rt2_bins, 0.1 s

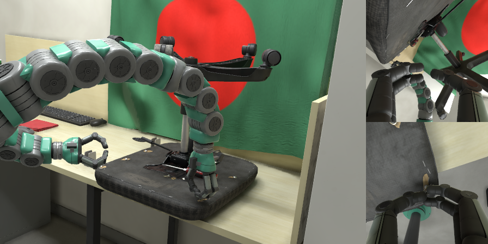R 648 -584 80, 1 -1 -100, -45 -89 0, 0, tips 0 -9 128, 12 8 129, -12 0 127. L 680 -235 153, 58 -82 1, 58 42 70, 11, tips 0 15 130, 12 -13 131, -12 -14 131. Camera -406 -931 591, 90 36 -25, 39 -92 7

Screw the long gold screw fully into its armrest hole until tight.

0 129 129 128 128 128 83 255 128 128 128 128 128 128 128 128 128 128 128 128 128 128 128 233 128 128 128 128 128 128 128 128 128
